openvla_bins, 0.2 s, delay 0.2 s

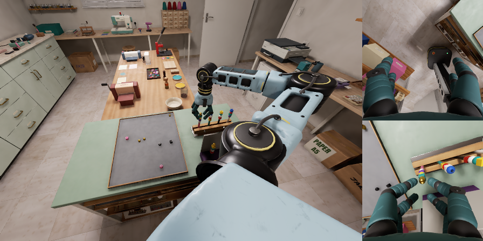R 104 -30 668, 0 72 70, 100 2 -2, 18, tips 18 -17 131, 19 17 131, -19 17 131, -19 -17 131. L -471 279 93, 0 70 72, 58 -58 57, 112, tips 19 66 131, 19 -66 131, -19 -66 131, -19 66 131. Base. Head -54 46. Camera 620, 0 -70 -72

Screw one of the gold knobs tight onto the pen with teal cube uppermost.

132 125 130 128 71 69 42 128 128 128 128 128 128 128 128 128 128 128 128 128 128 128 128 128 128 255 128 128 128 128 128 128 128 128 128 128 128 128 128 128 128 128 128
